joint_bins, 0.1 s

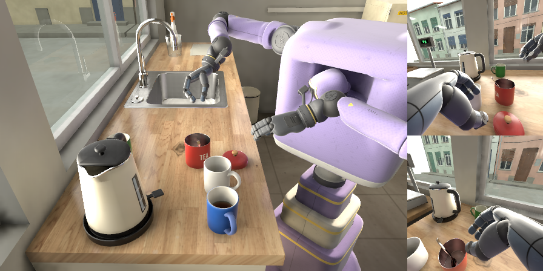R joints 14 95 -13 139 48 -55 115, 434 -339 208, 36 48 -80, 79 -62 -1, 15, tips 16 25 106, 26 55 107, 7 55 107. L joints 79 19 -91 123 20 -66 114, 399 -99 160, 4 -62 -79, -96 18 -19, 36, tips 17 -14 106, 26 -66 106, 7 -66 106. Torso joints 401. Camera 992 276 579, -58 -62 -53, -72 69 -1

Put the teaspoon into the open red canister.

done
